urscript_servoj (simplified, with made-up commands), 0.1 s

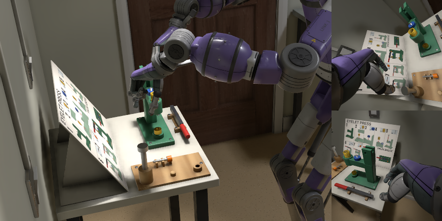R joints 33 58 -22 115 57 -51 43, 472 -212 163, 0 47 -88, 100 0 0, 30, tips 15 25 125, 21 69 125, 4 70 125, -12 70 122. L joints 82 38 -52 81 67 -62 -36, 637 176 233, 30 16 -94, -49 87 0, 29, tips 15 -16 125, 15 -78 126, 6 -43 74, -10 -40 66. Torso joints 470. Base. Camera 832 1398 904, -18 -86 -49, -97 24 -7
right: servoj([0.5698, 1.0198, -0.3873, 2.0135, 0.9997, -0.8840, 0.7541])
right: rq_move(175)
right: set_thumb([0.015, 0.025, 0.125])
right: set_index([0.021, 0.069, 0.125])
right: set_middle([0.004, 0.070, 0.125])
right: set_ring([-0.012, 0.070, 0.122])
left: servoj([1.4240, 0.6677, -0.9017, 1.4081, 1.1777, -1.0849, -0.6339])
left: rq_move(177)
left: set_thumb([0.015, -0.016, 0.125])
left: set_index([0.015, -0.078, 0.126])
left: set_middle([0.006, -0.043, 0.074])
left: set_ring([-0.010, -0.040, 0.066])
set_torso([0.470])
set_base([0.000, 0.000, 0.0000])

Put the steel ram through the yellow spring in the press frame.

right: servoj([0.5699, 1.0202, -0.3873, 2.0129, 1.0005, -0.8836, 0.7533])
right: set_thumb([0.015, 0.024, 0.125])
left: servoj([1.3808, 0.6601, -0.8967, 1.3027, 1.2025, -1.0168, -0.7529])
left: rq_move(176)
left: set_ring([-0.010, -0.041, 0.065])
set_base([0.000, 0.000, 0.0002])
